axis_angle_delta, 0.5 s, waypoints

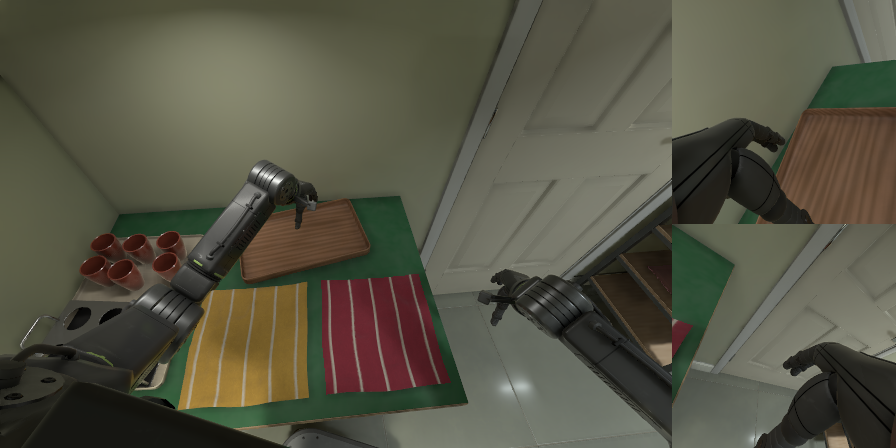R 480 -239 107, 0 0 -100, 99 -14 0, 81, tips 13 -11 103, 20 89 104, 5 90 105, -9 33 57, -18 33 51. L 600 220 133, 0 0 -100, -100 9 0, 81, tips 13 11 103, 20 -89 104, 5 -90 105, -9 -34 55, -18 -32 50. Base. Head 14 50. Camera 128 19 684, 62 16 -76, 25 -97 0

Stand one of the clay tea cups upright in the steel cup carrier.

right position: 0.0 0.0 0.0; thumb: 0.0 0.0 0.0; index: 0.0 0.0 0.0; middle: 0.0 0.0 0.0; ring: 0.0 0.0 0.0; little: 0.0 0.0 -0.1
left position: -2.7 4.0 -0.2; gripper: 7.2; thumb: 0.0 -0.7 0.1; index: 0.0 0.9 0.1; middle: 0.0 0.6 0.0; ring: 0.0 0.0 0.0; little: 0.0 0.0 0.1
base: 0.0 0.0 0.0
